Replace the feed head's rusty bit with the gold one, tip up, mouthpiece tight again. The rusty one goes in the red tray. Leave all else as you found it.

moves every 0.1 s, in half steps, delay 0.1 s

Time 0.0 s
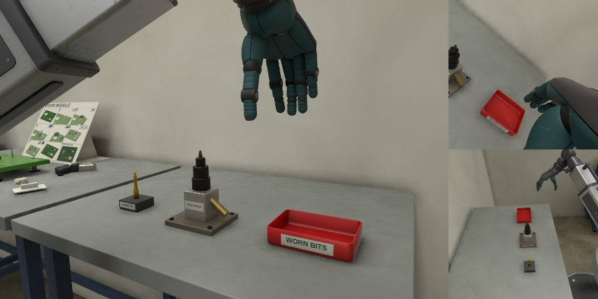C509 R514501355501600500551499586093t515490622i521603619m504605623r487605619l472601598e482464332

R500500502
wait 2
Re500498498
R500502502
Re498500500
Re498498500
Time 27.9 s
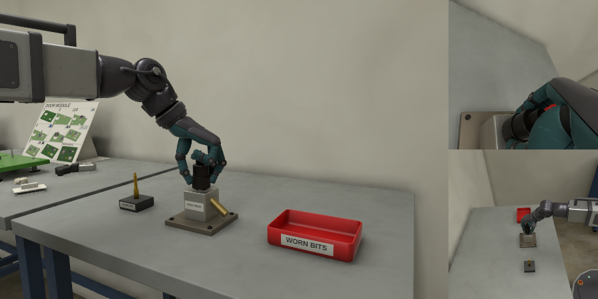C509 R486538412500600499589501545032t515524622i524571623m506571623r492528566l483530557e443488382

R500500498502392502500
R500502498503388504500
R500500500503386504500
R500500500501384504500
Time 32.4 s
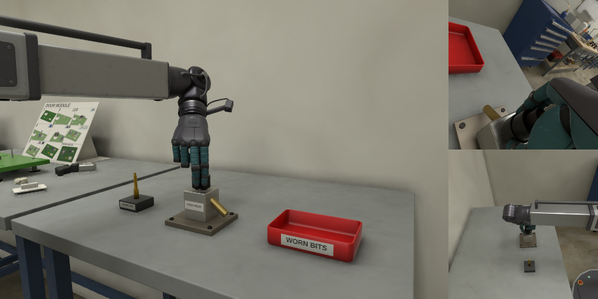C509 R486538412501600500506500400033t515523622i523571623m506570623r492530573l483532564e464488421

Rr500499496l500499496
R502500500500496500500t502517495i500493499m499491497r500499496
R502500500500472502500t502518495r500499496l500500498
R502500500500442502500i499493499r500500496l500501498
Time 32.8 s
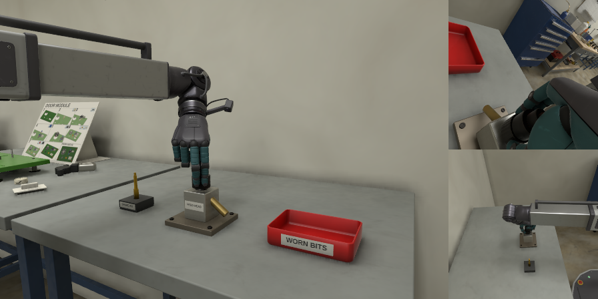C509 R486538412500600500510500400033t515523622i524571623m506570623r492529568l483530559e462488420

R500500500500412500500
R500500500500394500500t501519495m500490497r500500497
R500498500500386500500t501521493i499491498m500489496r500500497
R500500500502384500500t501522493
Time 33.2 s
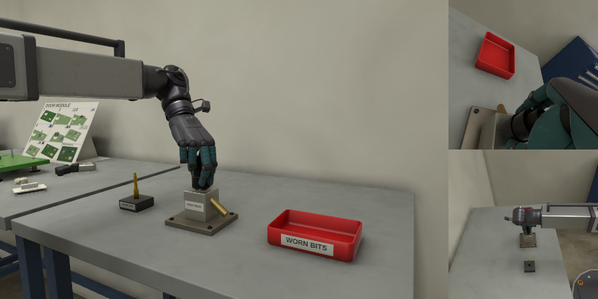C509 R486538412499600500564500423032t516523622i524571623m505569623r492529565l483531557e450488412

R500500500502384500500t500522493i499490498
R500500500502386500500
R500500500502386500500
R500500500502390502500
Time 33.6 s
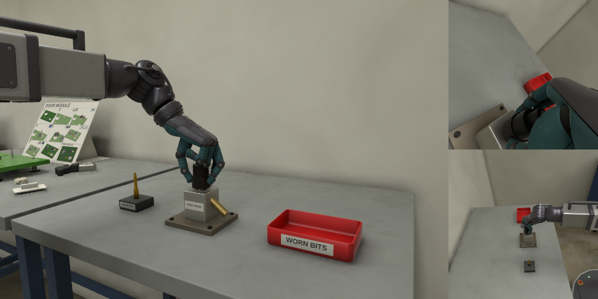C509 R486538412499600499600501501032t516524622i524571623m505570623r492529564l483531556e442488390

R500500500502392502500
R500500500504396501500t500520494m501487496
R500500500503392504500
R500500500503388504500
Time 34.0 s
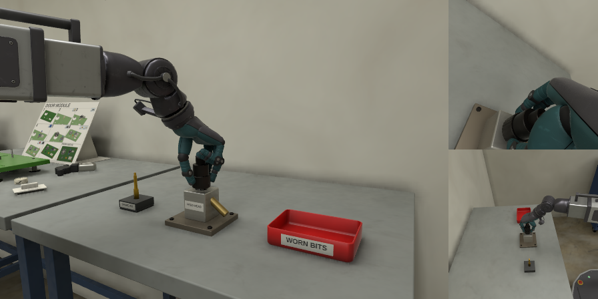C509 R486538412501600499567501574032t515524622i524572623m505570623r492529564l483531556e450488374

R500500500503384504500
R500500500503382504500
R500500500501382504500
R500500500499384504500
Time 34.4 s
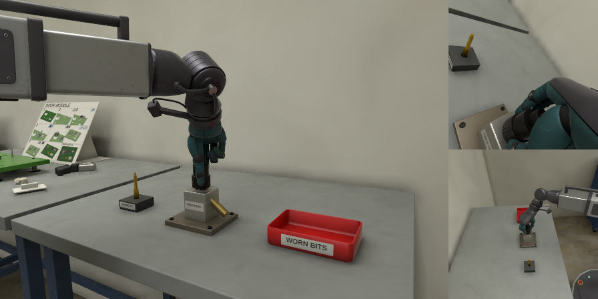C509 R486538412502600500475500597032t514524622i525571623m506571623r492529564l483531556e477488374

R498500500499384504500
R498500500499384504500t502518495i498491499m500488496
R500500500499398504500t501509498i499496500m500495499r500500499
R500500500498418502500t501501500i500501500m500501500r500500501
